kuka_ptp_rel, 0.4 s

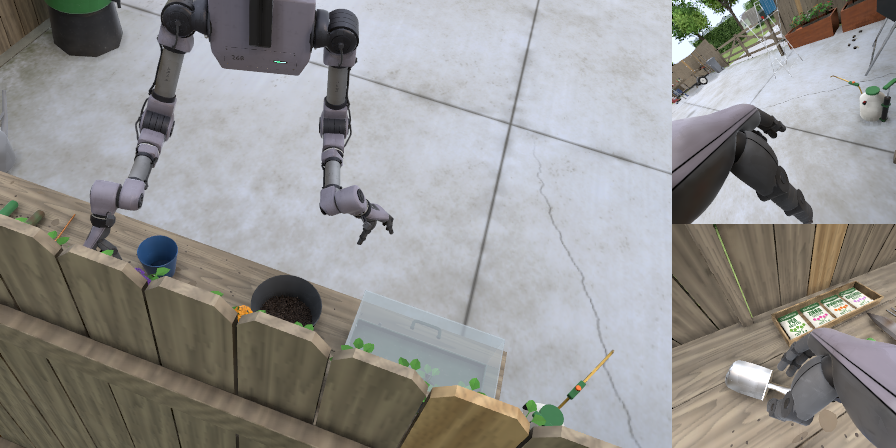R joints 12 14 83 7 -63 78, 573 -375 159, 35 49 -80, 43 -84 -33, 42, tips 15 18 124, 23 75 126, 5 75 125, -11 40 66, -27 38 59. L joints -4 3 91 -31 -101 121, 328 403 103, 9 6 -99, 52 -85 0, 96, tips 15 12 123, 26 -105 124, 5 -106 125, -16 -106 122, -40 -102 103. Torso joints 711. Base. Camera 1531 94 1596, -64 9 -77, 0 99 12

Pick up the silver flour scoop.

R: GRIP(41.9)
SET_base({forward 2.0, left -0.1, turn_left 1.20})
